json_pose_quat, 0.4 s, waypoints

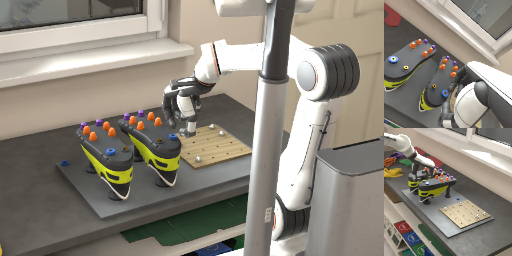R 523 50 189, 0 1 -100, 100 9 0, 16, tips 24 40 155, 24 94 157, 9 61 105, -14 57 94, -30 55 84. Base. Camera -916 758 981, 80 -42 -44, -45 -89 4
{"arm": {"position": [0.523, 0.050, 0.189], "rotation": [0.000, -0.676, -0.737, -0.004], "gripper": 0.016, "thumb": [0.024, 0.040, 0.155], "index": [0.024, 0.094, 0.157], "middle": [0.009, 0.061, 0.105], "ring": [-0.014, 0.057, 0.094], "little": [-0.030, 0.055, 0.084]}, "base": [0.000, 0.000, 0.000]}

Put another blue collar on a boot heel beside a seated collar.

{"arm": {"position": [0.588, 0.041, 0.197], "rotation": [-0.004, -0.626, -0.779, -0.003], "gripper": 0.008, "thumb": [0.024, 0.047, 0.152], "index": [0.025, 0.088, 0.154], "middle": [0.009, 0.061, 0.103], "ring": [-0.014, 0.058, 0.091], "little": [-0.030, 0.055, 0.082]}}
